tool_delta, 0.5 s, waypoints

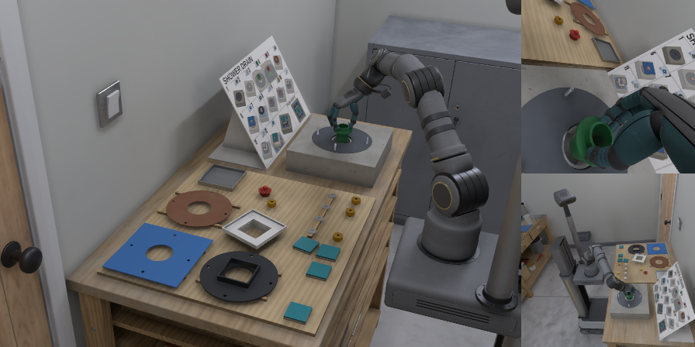R 259 832 1721, 0 100 -1, -99 0 -15, 29, tips 12 17 104, 18 59 105, 3 59 104. Base. Camera 947, 1 50 86, 100 -2 0

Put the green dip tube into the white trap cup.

R500500526500500500485t501513497i499489497m500498499 B500500500
